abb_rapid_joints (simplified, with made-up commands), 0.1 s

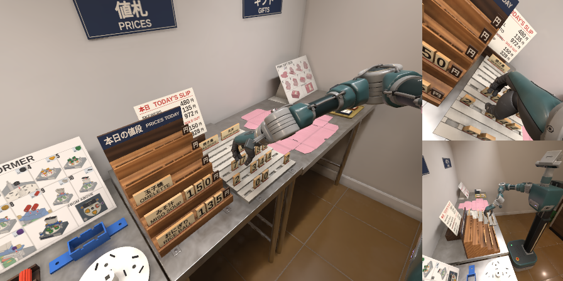R joints 78 50 -95 122 31 -72 82, 529 -107 78, 12 -1 -99, 99 1 12, 22, tips 15 29 124, 24 65 125, 7 66 125, -10 40 66, -21 39 59. Torso joints 692. Base. Camera 152 292 519, 68 -49 -54, -63 -77 -9
MoveAbsJ [77.6,50.5,-94.9,121.5,31.5,-72.1,82.2], v10, fine, tool0;
g_MoveTo 21.9;
Set_thumb [14.7,28.5,124.1];
Set_index [24.0,65.1,125.5];
Set_middle [6.6,65.7,125.3];
Set_ring [-9.8,40.2,65.7];
Set_little [-21.2,38.6,59.1];
Set_torso [692.1];
Set_base [0.0,0.0,0.0];

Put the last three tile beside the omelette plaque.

MoveAbsJ [75.3,56.7,-95.9,121.5,29.0,-66.1,80.3], v300, fine, tool0;
g_MoveTo 22.1;
Set_thumb [14.8,28.5,124.1];
Set_index [24.0,65.2,124.8];
Set_middle [6.6,65.7,124.7];
Set_ring [-9.9,39.9,65.5];
Set_little [-20.9,38.6,59.1];
Set_torso [693.2];
Set_base [0.1,-0.1,0.0];
